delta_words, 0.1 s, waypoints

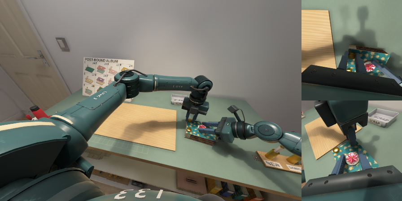R 258 396 323, -61 57 56, 68 0 74, 40. L 211 399 375, 0 100 0, 91 0 -42, 21. Base. Head 29 36. Camera 454, 0 59 81, 100 0 0

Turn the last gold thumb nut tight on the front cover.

R near 1 tipaway 0 close 9 L right 0 cw 27 close 4 B500499500 E497500
